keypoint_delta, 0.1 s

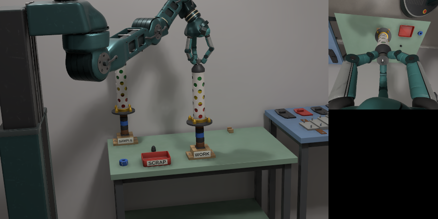R 116 326 1908, 0 100 0, -95 0 30, 27, tips 0 -22 152, 18 10 152, -19 11 152. Base. Camera 721, -1 26 96, 100 4 0

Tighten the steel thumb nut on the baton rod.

R501500501506501509491500491t500497500i503502500m497502500 B500500500
